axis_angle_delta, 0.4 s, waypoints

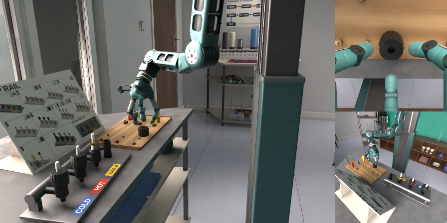R 350 -138 75, 0 1 -100, -61 -80 0, 53, tips 0 -35 152, 30 17 152, -30 17 152. Base. Camera 43 930 439, 18 -94 -29, -98 -18 -3

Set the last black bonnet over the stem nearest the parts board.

position: 0.1 -0.1 -0.9; rotation: -0.88 0.37 -0.28 0.2; gripper: 5.3; thumb: 0.0 0.0 0.0; index: 0.0 0.0 0.0; middle: 0.0 0.0 0.0
